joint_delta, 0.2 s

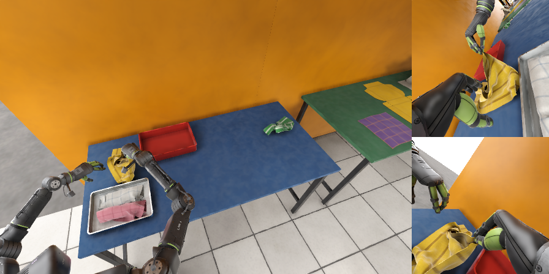R joints 66 28 -46 76 58 -47 2, 700 -114 995, 41 26 -87, 75 45 49, 0, tips 15 42 125, 22 49 125, 7 49 126, -12 47 122, -28 49 109. L joints 75 30 -69 68 96 -41 -38, 670 76 937, 34 -25 -91, -45 81 -38, 75, tips 14 0 125, 22 -91 128, 3 -90 127, -13 -91 123, -30 -92 109. Torso joints 354. Base. Camera -91 -360 1909, 64 -19 -74, -30 -95 -2

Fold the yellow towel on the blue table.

R528489513495502494505500t505535481i496481491m498489494r500500500l500500500 L488528512536507512510507t501502499i499492498m501495499r501494498l502495498 B500500500
